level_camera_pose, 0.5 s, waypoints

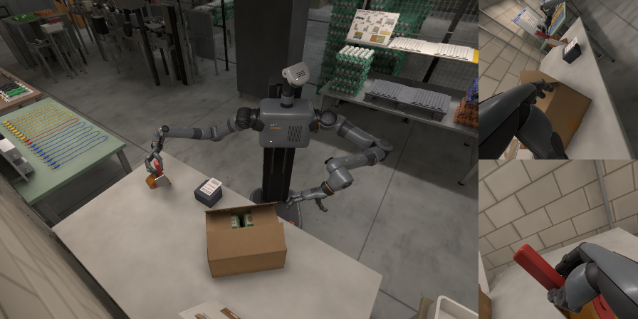R -474 946 948, 53 48 -70, -79 -1 -61, 16, tips 17 31 123, 25 64 125, 6 64 125, -14 63 121. L 270 948 674, -13 96 -26, 98 8 -19, 96, tips 16 37 106, 32 -130 106, 6 -131 107, -20 -131 104. Base. Camera 1154, -2 68 73, 100 4 0
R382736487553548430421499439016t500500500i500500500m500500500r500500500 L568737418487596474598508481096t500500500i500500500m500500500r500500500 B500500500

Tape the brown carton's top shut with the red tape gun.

R382728487549517415413499450001t503527489i499485495m500490495r500496499 Lm500501501
